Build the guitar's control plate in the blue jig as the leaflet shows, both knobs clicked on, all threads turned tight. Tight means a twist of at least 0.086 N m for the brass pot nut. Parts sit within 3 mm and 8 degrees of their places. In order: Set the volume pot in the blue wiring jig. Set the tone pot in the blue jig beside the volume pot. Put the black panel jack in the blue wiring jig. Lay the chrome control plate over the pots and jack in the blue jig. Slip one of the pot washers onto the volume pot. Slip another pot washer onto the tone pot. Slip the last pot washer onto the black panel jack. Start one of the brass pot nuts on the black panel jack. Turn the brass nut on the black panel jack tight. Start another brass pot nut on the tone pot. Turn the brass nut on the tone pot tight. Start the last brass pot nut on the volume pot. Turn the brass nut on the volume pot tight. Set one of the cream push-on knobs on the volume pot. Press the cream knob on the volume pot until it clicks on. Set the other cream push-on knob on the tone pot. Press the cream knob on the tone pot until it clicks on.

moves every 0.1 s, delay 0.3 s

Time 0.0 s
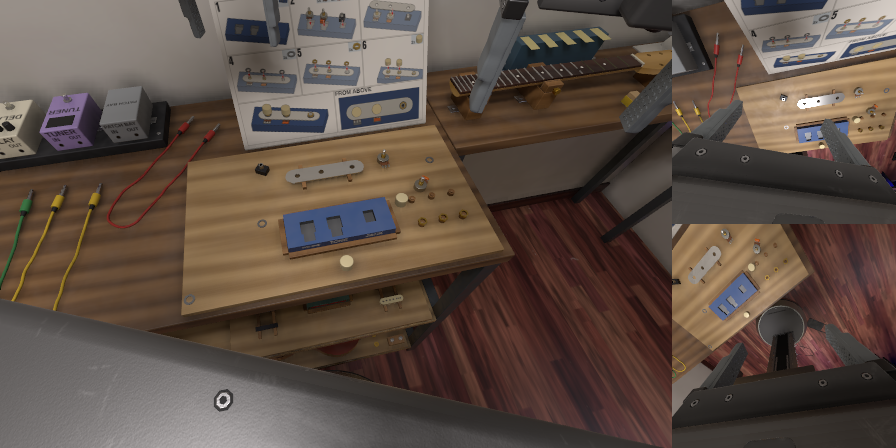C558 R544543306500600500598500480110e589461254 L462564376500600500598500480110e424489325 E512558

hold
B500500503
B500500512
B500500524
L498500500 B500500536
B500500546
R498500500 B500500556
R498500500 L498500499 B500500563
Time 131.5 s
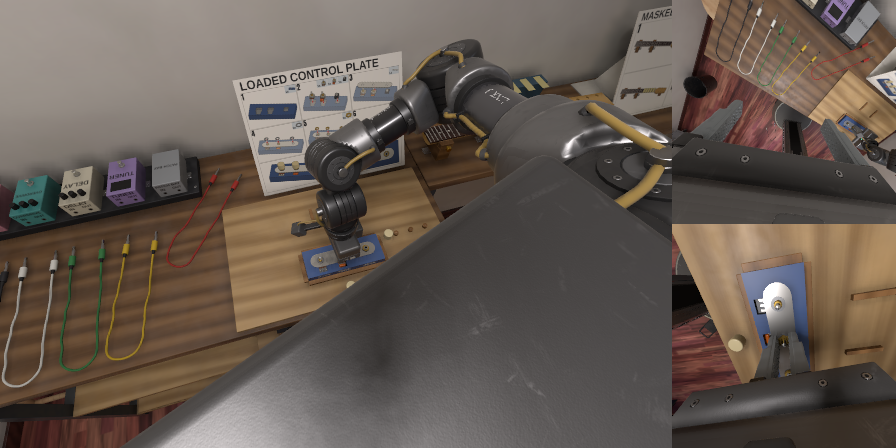C560 R502674330500600500486500599014e546582364 L370563303500600500581500558110e381488241 E464560

R500501500499554500500
R500501500500534500500e501502499
hold
R500501499500502500500
hold
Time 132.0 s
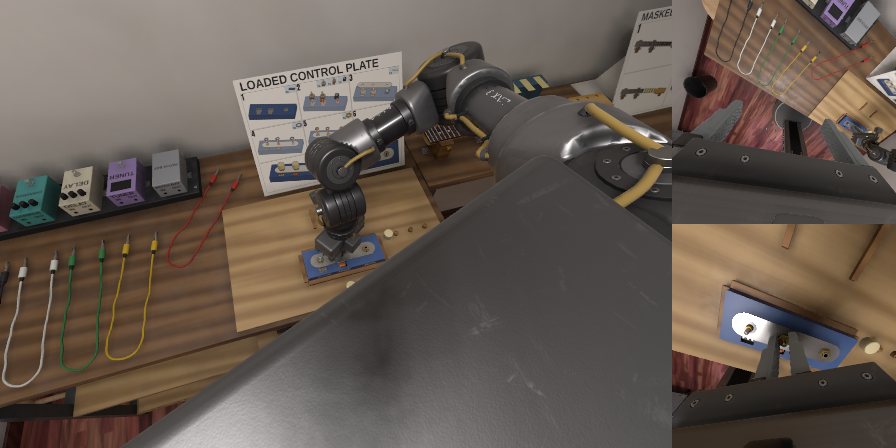C560 R502674330500600500569500572014e547584364 L370564303500600500581500558110e381488241 E464560

hold
R500501500500499500510
R500501500500499500507
hold
hold
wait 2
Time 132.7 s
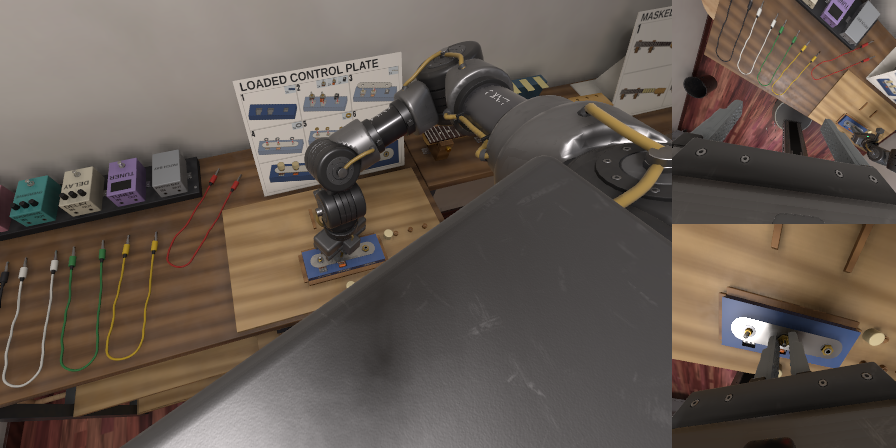C560 R502674331500600500572500569014e547583364 L370564303500600500581500558110e381488241 E464560

R500500499500496500500
R500499499500476500500
R500499499500454500500
R500500500500443500500e497494503
R500500500500441500500
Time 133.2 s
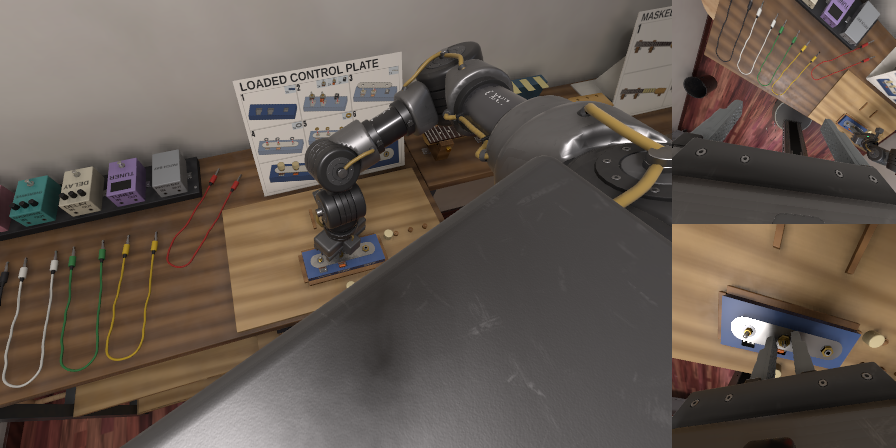C560 R502675330500600500562500579021e547583364 L370564303500600500581500558110e381488241 E464560

R500500500500441500500
R500500500500441500500e496494502
R501500500500441500500
R500499500500441500500
R500500500500441500500e495493502
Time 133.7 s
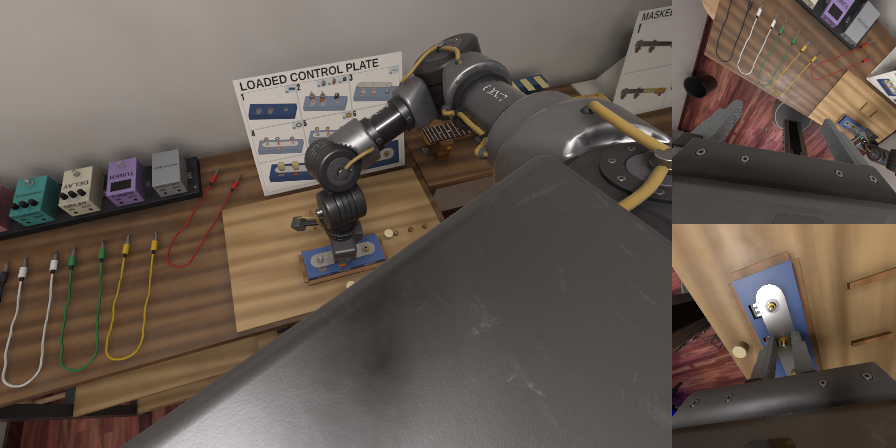C560 R502674330500600500471500596021e546581365 L370564303500600500581500558110e382488241 E464560

R500500500500441500500
R500500500500441500500
R500500499500441500500
R500500500500440500500e495493502
R500500500500440500500
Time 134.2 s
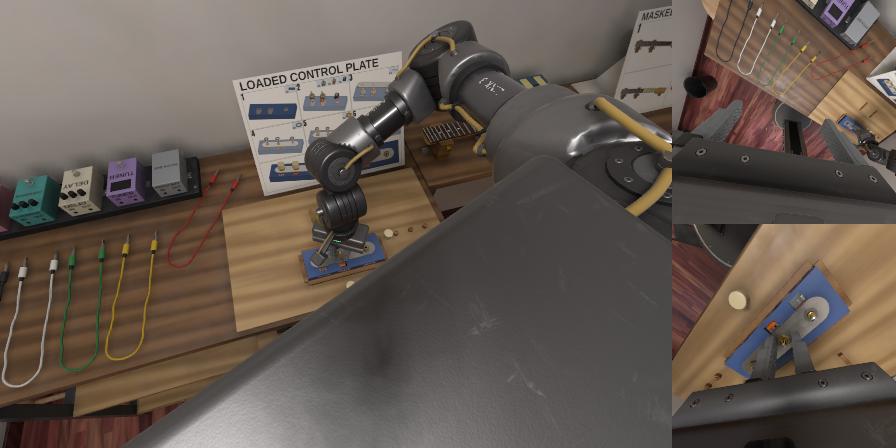C560 R502674330500600500400500508021e543577366 L370563303500600500581500558110e382488241 E464560

R500500500500441500500
R500500500500441500500e495493502
R500499500500440500500
R500499500500440500500
R500500500500440500500
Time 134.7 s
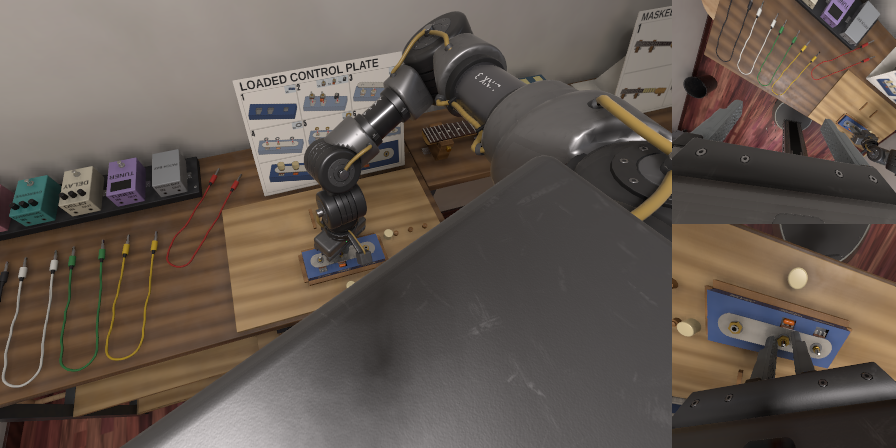C560 R502675330500600500438500422021e541575367 L370564303500600500581500558110e382488241 E464560

R500500500500440500500e494493501
R500500500500441500500
R500500500500442500500
R500500500500440500500e502501500
R500500500500444500500
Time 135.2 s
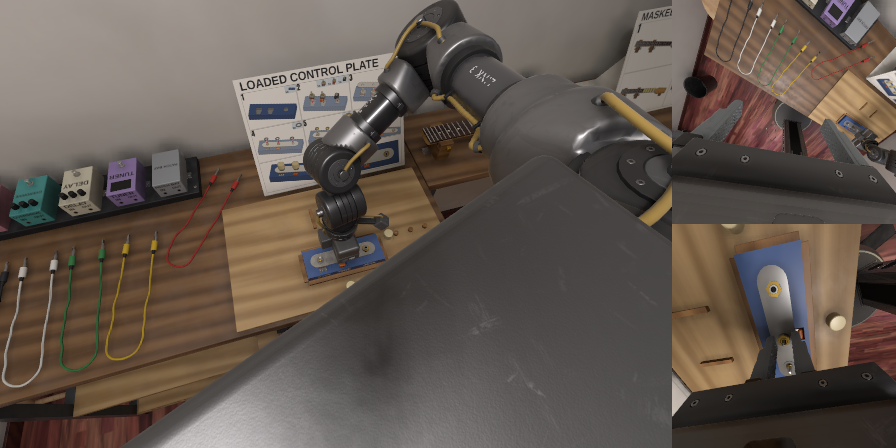C560 R502674330500600500541500409021e538571367 L370564303500600500581500558110e381488241 E464560

R501500500500465500500
R500500500500487500500
hold
hold
R500500500500501500491
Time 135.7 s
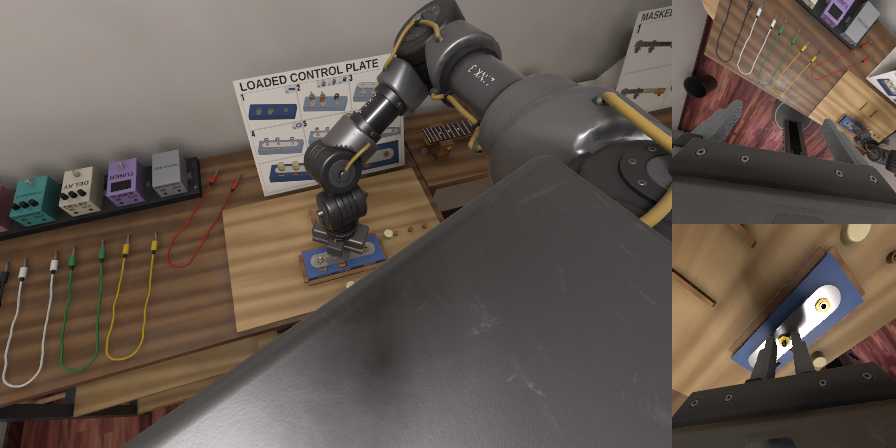C560 R502675330500600500596500472021e537571367 L370564303500600500581500558110e381488241 E464560

hold
hold
hold
R500499500500504500500
R500499500500524500497
R500500500500546500500
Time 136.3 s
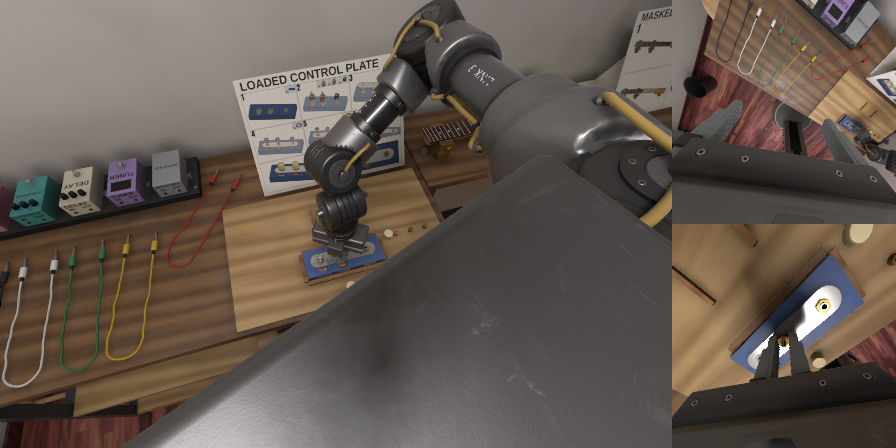C560 R502675330500600500596500472015e537571367 L370564303500600500581500558110e381488241 E464560

R500500500500557500500
R500500499500559500500e505505500
R500500499500560500500
R500500499500559500500
R500500500500559500500
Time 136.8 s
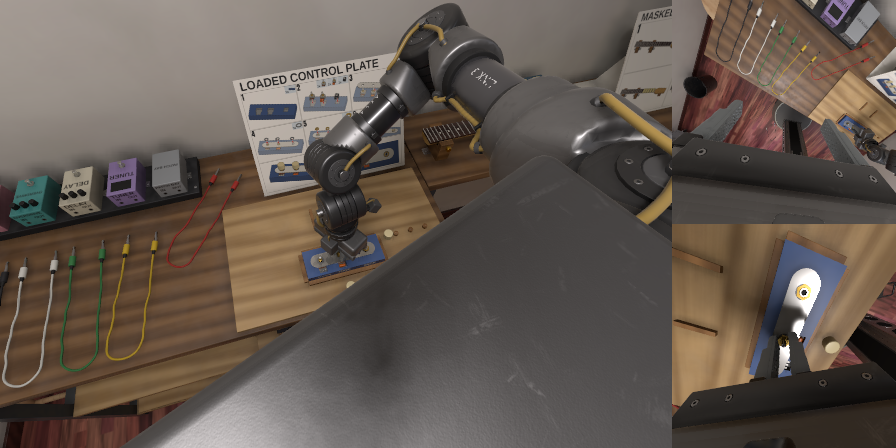C560 R502675330500600500567500426015e539573367 L370564303500600500581500558110e381488241 E464560

R500500500500560500500e505505499
R500500500500559500500
R500500499500559500500
R500500499500559500500
R499500500500558500500e503504499
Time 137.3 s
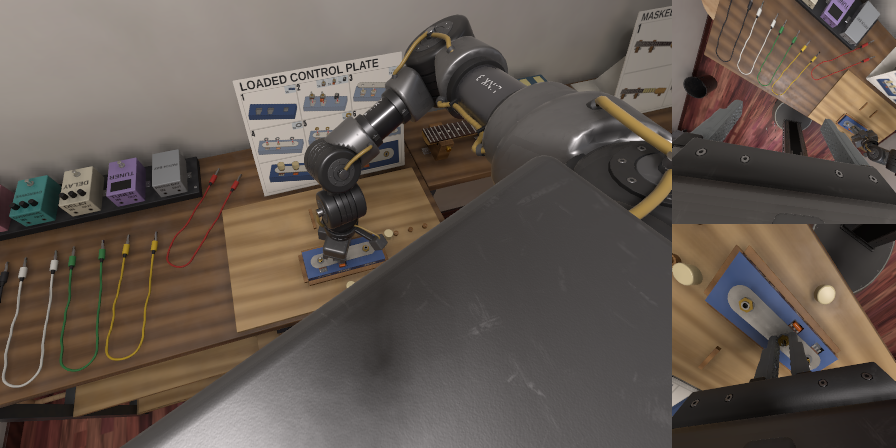C560 R502675330500600500454500411015e542577366 L370564303500600500581500558110e381488241 E464560

R499499500500559500500
R499499500501559500500
R500500499500559500500
R500500500500559500500e504505498
R500500500500560500500
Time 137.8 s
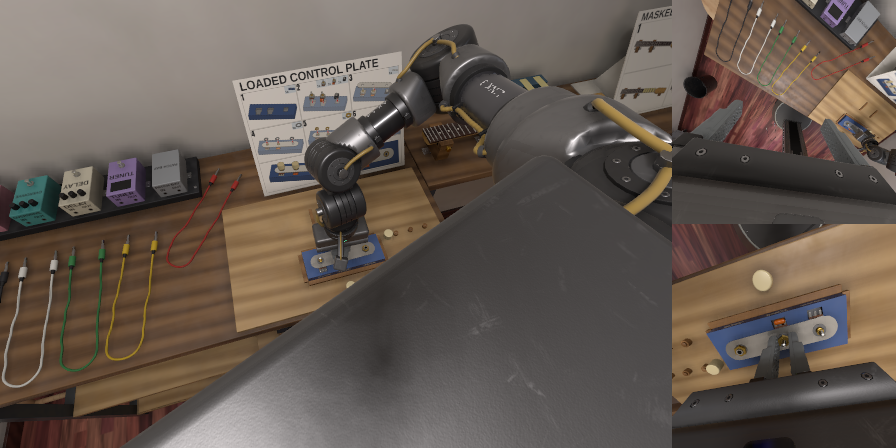C560 R502675330500600500400500500015e545580365 L370564303500600500581500558110e381488241 E464560

R500500500500560500500
R500500499500560500500e503504499
R499499500500558500500
R499499500500559500500e497497501
R500500500500559500500e497496501
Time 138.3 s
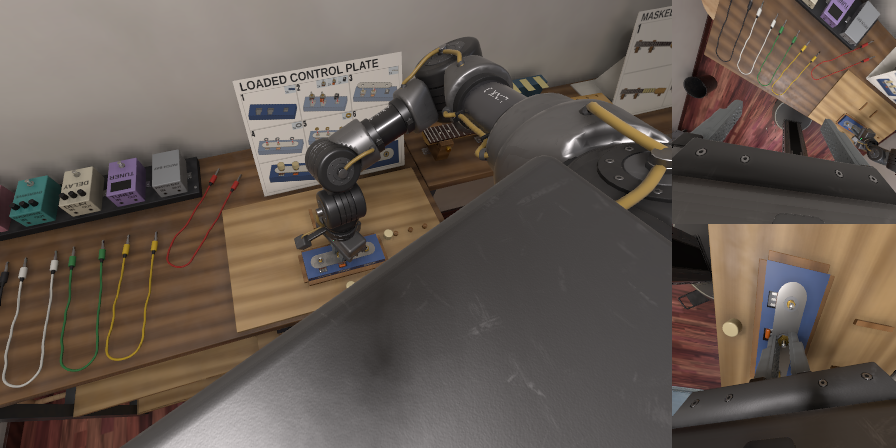C560 R502675330500600500445500583015e547583364 L370564303500600500581500558110e381488241 E464560

R500500500500560500500
R500500500500555500500
R500500500500536500500
hold
hold
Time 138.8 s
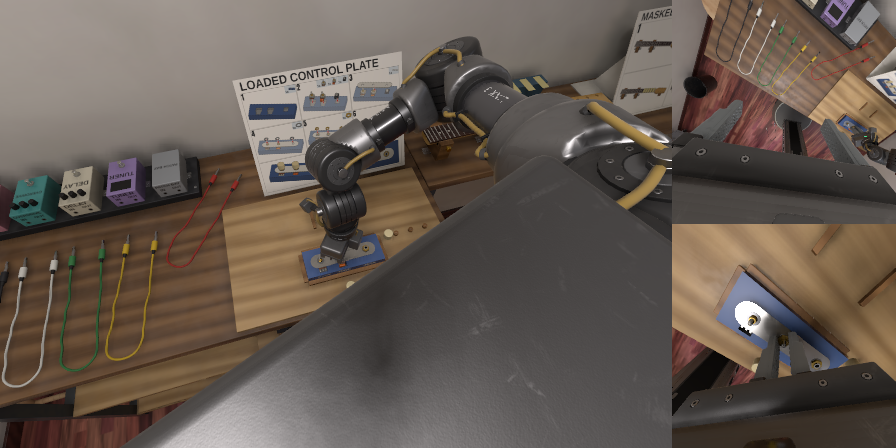C560 R502675330500600500547500588015e547582364 L370564303500600500581500558110e382488241 E464560

hold
R500499499500500500507
hold
R500500500
hold
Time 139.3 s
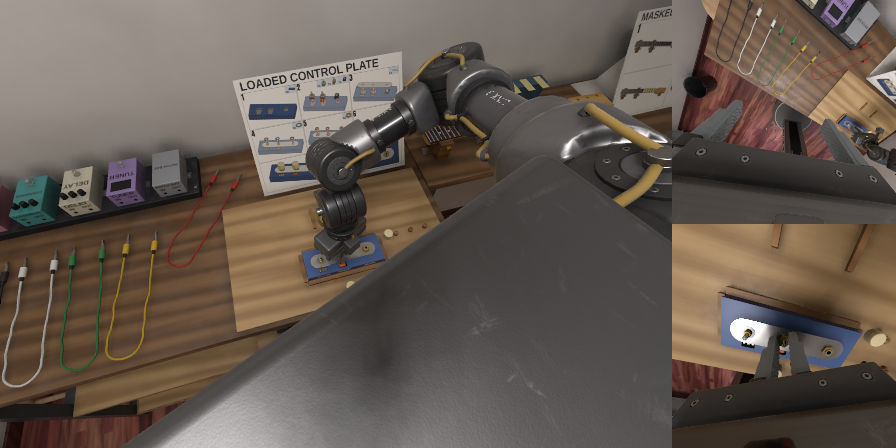C560 R502675330500600500572500569019e548584364 L370564303500600500581500558110e381488241 E464560

R500500500500487500500
R500500500500464500500e496494502
R500500500500447500500
R500500500500441500500
R500500500500441500500
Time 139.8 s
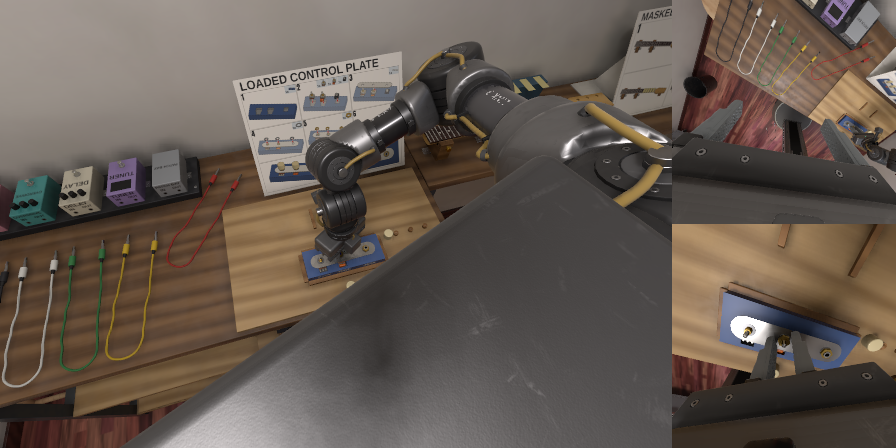C560 R502675330500600500562500578022e547584364 L370564303500600500581500558110e381488241 E464560

R500499500500441500500e495493503
R500499500500441500500
R500500500500441500500
R501500499500441500500e496494502
R500500500500440501500
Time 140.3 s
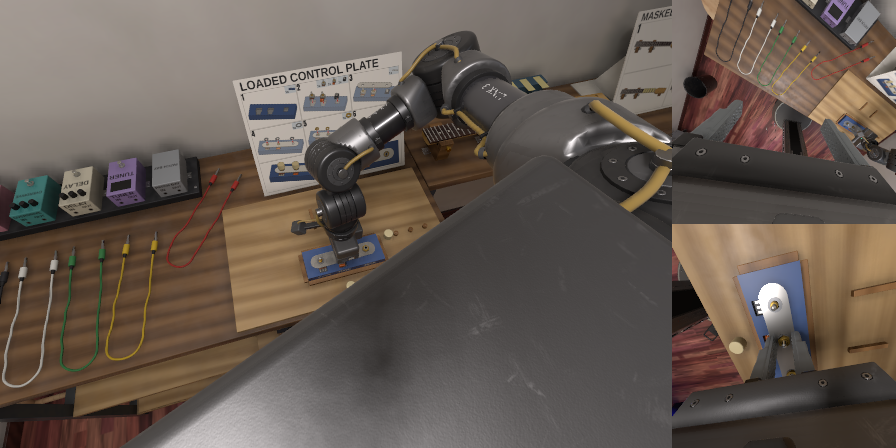C560 R502674330500600500451500587022e545580365 L370564303500600500581500558110e381488241 E464560

R500500500500441501500
R500500500500442500500e494493502
R500499500500441500500
R500499500500440500500
R500500499500441500500e494493501
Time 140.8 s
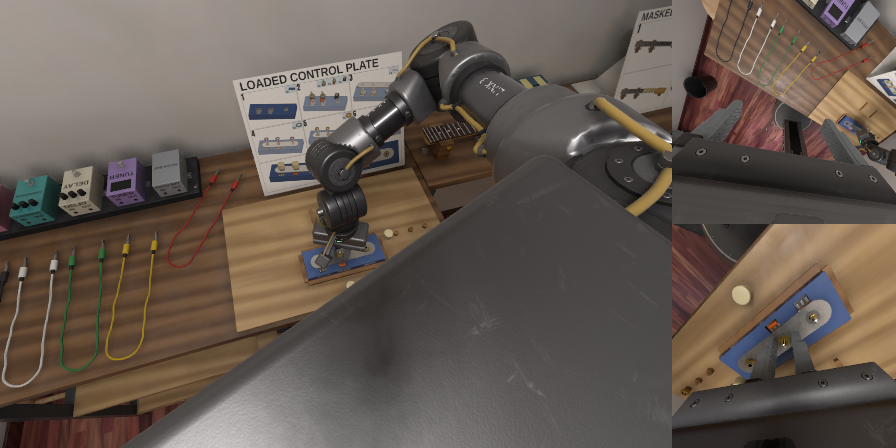C560 R502675330500600500400500508022e544577366 L370564303500600500581500558110e381488241 E464560

R500500500500441500500
R500500500500441500500
R501500500500440500500
R500499500500441500500e494492502
R500500500500441500500
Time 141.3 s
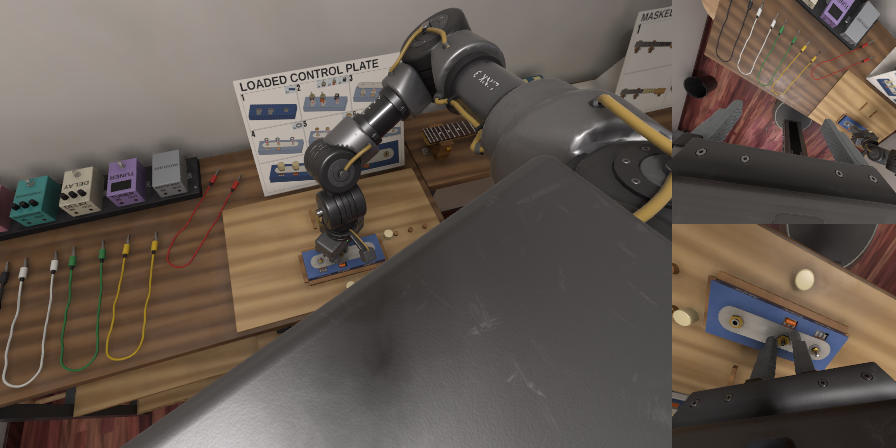C560 R502675330500600500447500415022e540574367 L370564303500600500581500558110e381488241 E464560

R500500500500441500500
R500500500500441500500
R500499500500441500500e502500501
R500499500499441500500
R500500500499454500500
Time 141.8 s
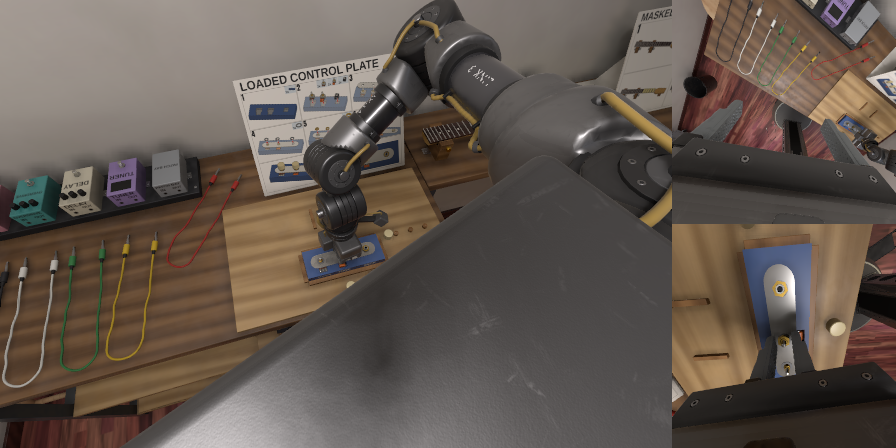C560 R502675330500600500551500414022e537571367 L370564303500600500581500558110e381488241 E464560

R500500500500477500500
hold
hold
hold
R500500500500500500490
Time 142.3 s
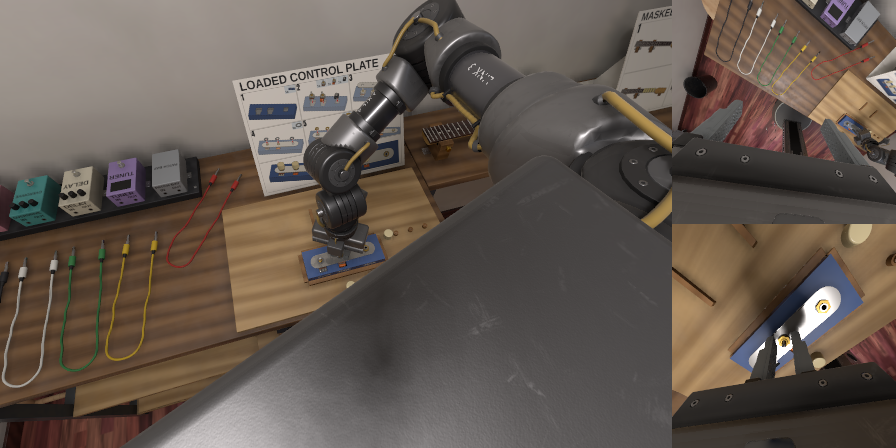C560 R502675330500600500596500472022e537570367 L370564303500600500581500558110e381488241 E464560

hold
hold
hold
R500500499500514500500
R500500499500537500500
R500500500500553500500
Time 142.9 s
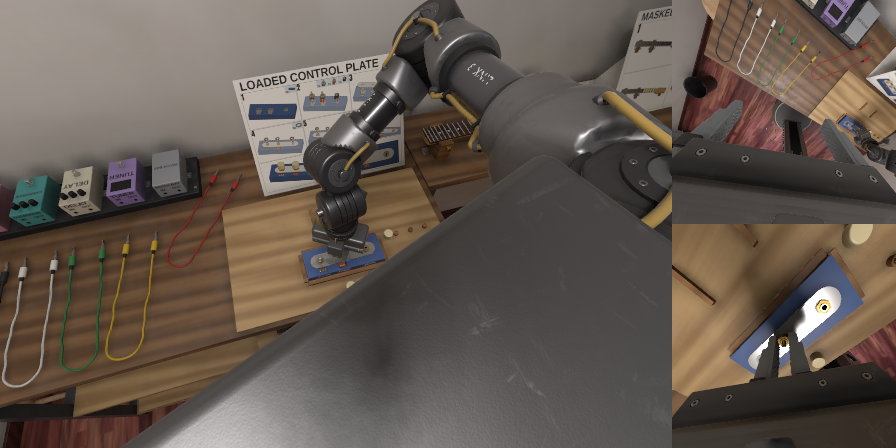C560 R502675330500600500596500472015e537570367 L370564303500600500581500558110e381488241 E464560

R500500500500558500500e506506499
R500500500500559500500
R500500500500559500500
R500500500501560500500e504506499
R500500500501559500500
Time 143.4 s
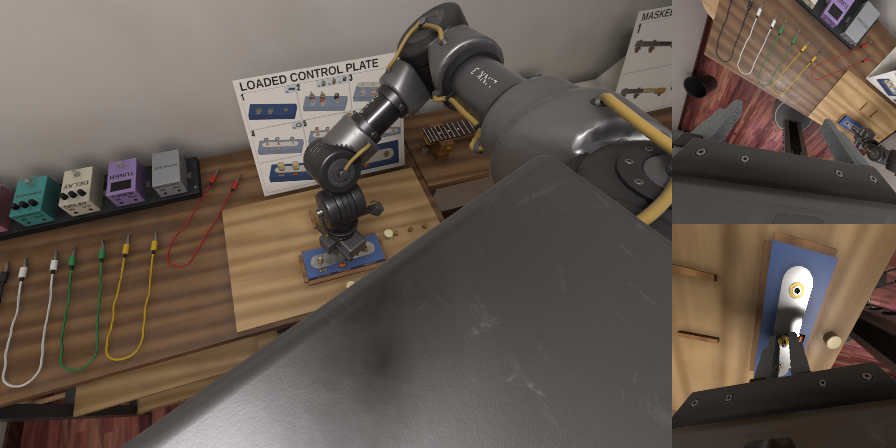C560 R502675330500600500558500418015e539572367 L370564303500600500581500558110e381488241 E464560

R499500500500559500500
R499500500500559500500e505505499
R500500500500559500500
R500500499500559500500
R500500499500559500500e504505499
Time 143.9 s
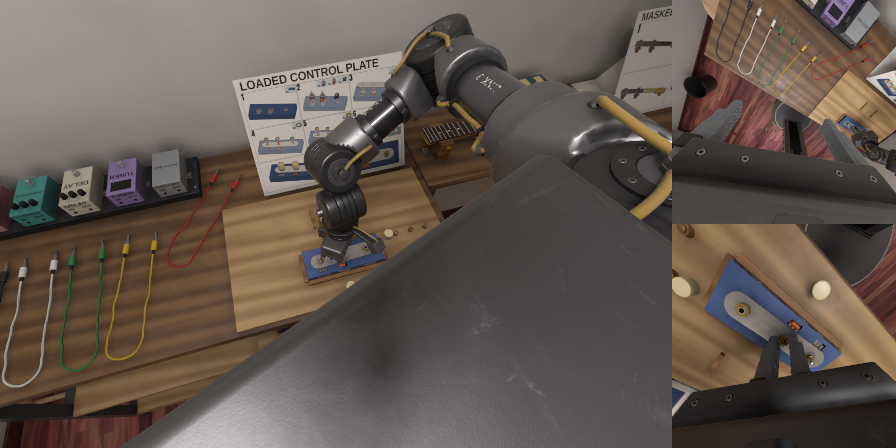C560 R502675330500600500454500411015e542576366 L370564303500600500581500558110e381488241 E464560

R500500499500559500500
R500500500500559500500
R500500500500559500500
R500500500500560500500e502505498
R500500500500559500500
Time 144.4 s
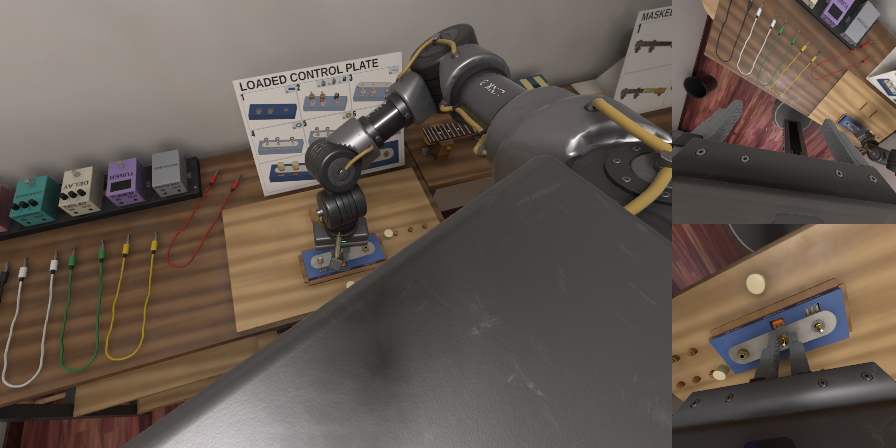C560 R502675330500600500400500499015e544579365 L370564303500600500581500558110e381488241 E464560

R499500500500559500500
R500500500500559500500
R500500500500560500500e502504498
R500500499500559500500e497497501
R499500499500559500500e496495502
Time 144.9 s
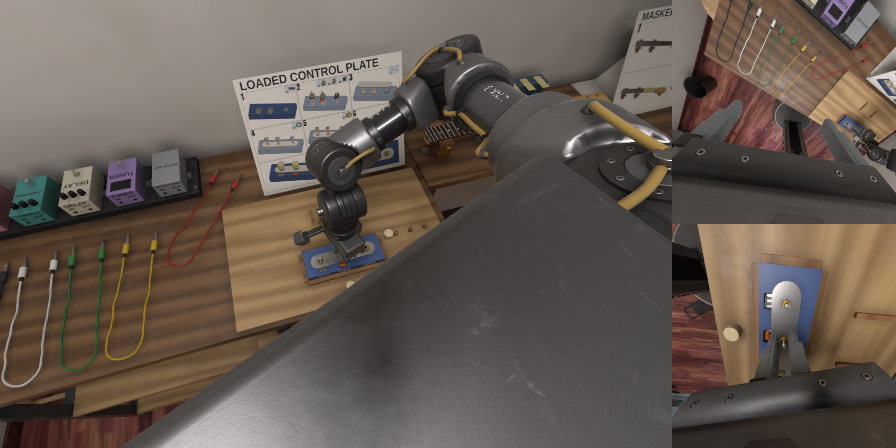C560 R502674330500600500463500593015e547583364 L370563303500600500581500558110e382488241 E464560

R499500499500559500500
R499500500500546500500
R500500500499523500500
hold
hold
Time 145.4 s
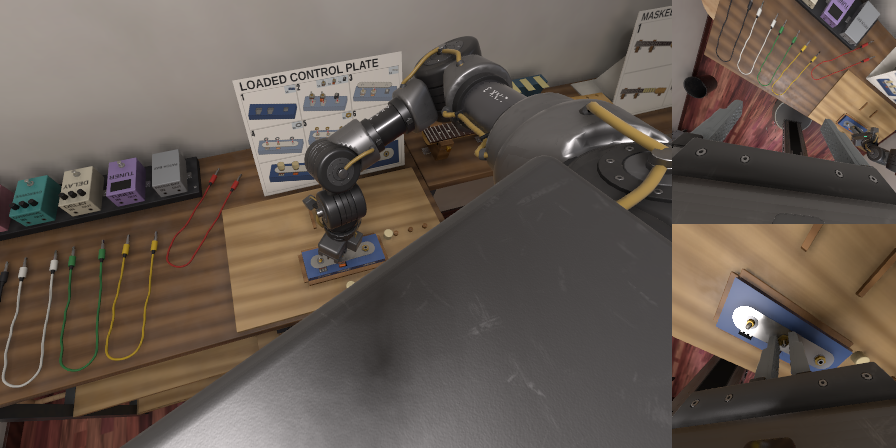C560 R502675330500600501564499577015e546583364 L370564303500600500581500558110e381488241 E464560

R500500500500500500507
hold
hold
hold
R500500499500496500500
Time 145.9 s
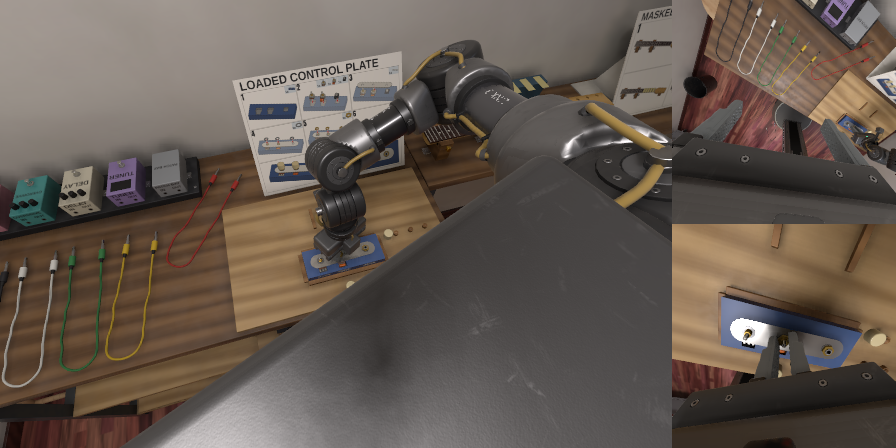C560 R502675330500600500573500569017e547583364 L370564303500600500581500558110e381488241 E464560

R500500499500476500500e497496502
R500500500500454500500
R500499500500443501500
R500499500500441501500e497493502
R501500500500440500500
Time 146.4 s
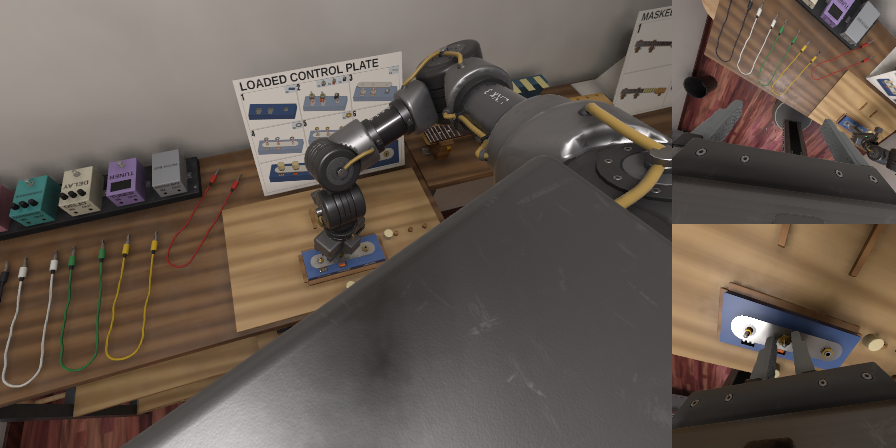C560 R502675330500600500562500579022e546582364 L370564303500600500581500558110e381488241 E464560

R500500500500440500500
R500500500500441500500
R500500500500442500500e494493502
R500500500500442500500
R500499500500440500500
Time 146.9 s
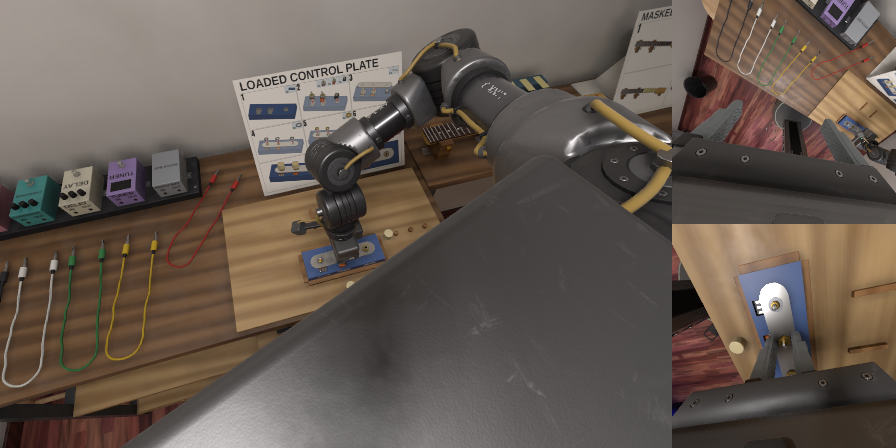C560 R502675330500600500460500592022e545580365 L370564303500600500581500558110e381488241 E464560

R500500499500441500500e495494502
R500500500500442501500
R500499500500441500500
R500499500500441500500e494492502
R500500500500441500500
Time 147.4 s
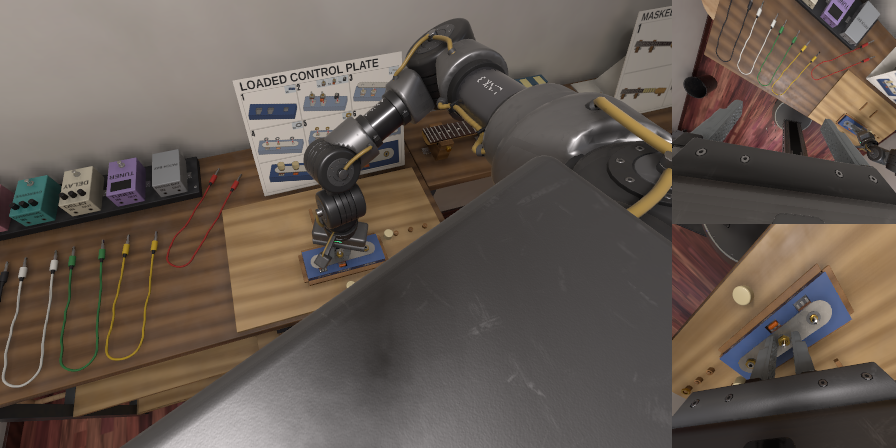C560 R502675330500600500400500508022e542576366 L370564303500600500581500558110e381488241 E464560

R500500500500441500500
R501500500500441500500e494493501
R500500500500441500500
R500500500500441500500
R500500500500440500500
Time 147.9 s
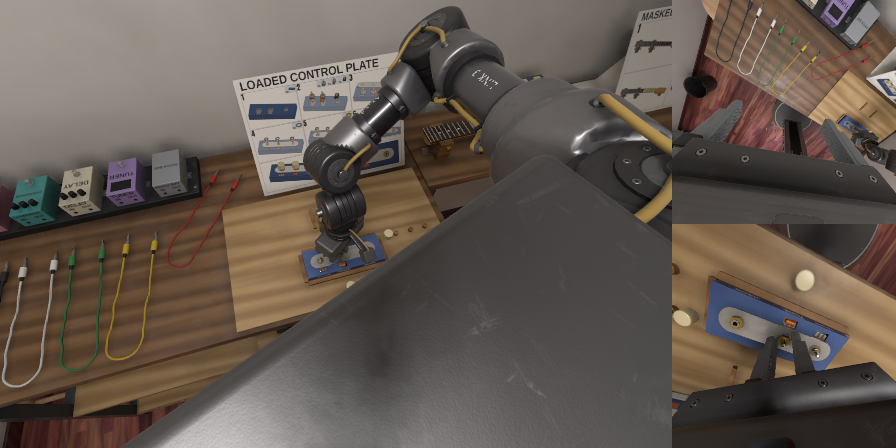C560 R502675330500600500447500415022e539573367 L370564303500600500581500558110e382488241 E464560

R500499500499441500500e501498501
R500499500499442500500
R500500500500441500500
R500500500500444500500
R500500499500465500500
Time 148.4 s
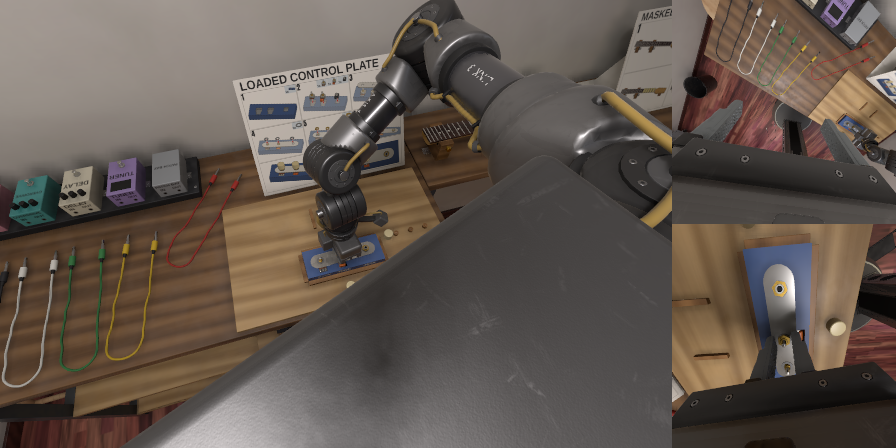C560 R502674330500600500560500420022e537570367 L370564303500600500581500558110e382488241 E464560

R500500499500487500500
hold
hold
R501500501500501500490
hold
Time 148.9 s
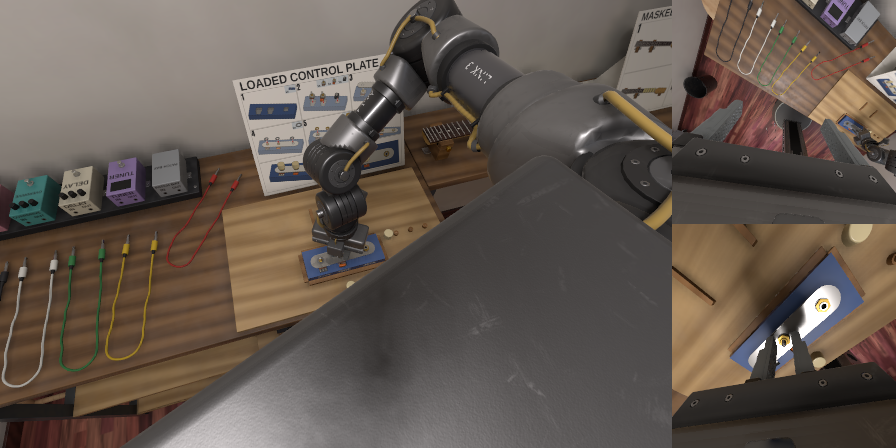C560 R502674330500600500596500472022e536569367 L370564303500600500581500558110e382488241 E464560

R500499500500500500500
hold
R500500499500504500500
R500500500500524500500
R500500500500546500500
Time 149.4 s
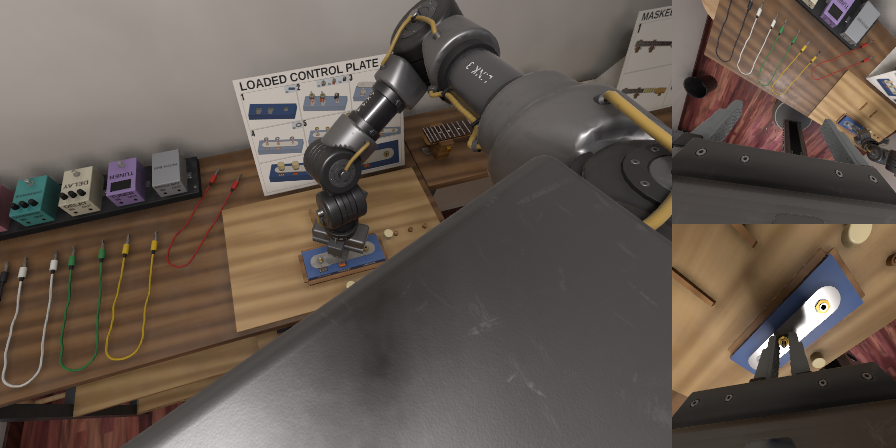C560 R502674330500600500596500472015e536569367 L370563303500600500581500558110e381488241 E464560

R500500500500557500500
R500500499500559500500
R499500500500559501500e506505499
R499499500500559500500
R499499500500559500500
